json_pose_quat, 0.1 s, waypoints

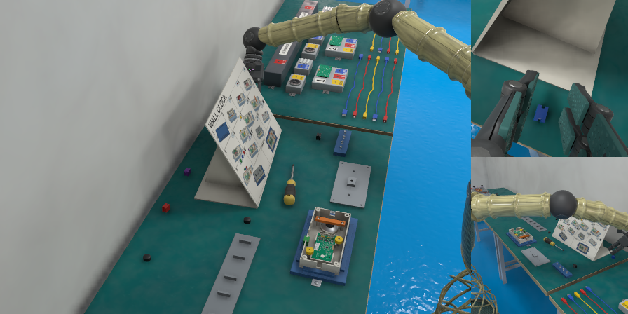R 844 -588 64, -5 61 -79, 100 9 1, 36. Base. Camera 496 1149 1105, 18 -79 -58, -97 -22 0
{"arm": {"position": [0.844, -0.588, 0.064], "rotation": [0.235, -0.635, -0.701, -0.223], "gripper": 0.036}, "base": [0.000, 0.000, 0.000]}

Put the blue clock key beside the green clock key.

{"arm": {"position": [0.844, -0.589, 0.063], "rotation": [0.238, -0.635, -0.701, -0.221]}}
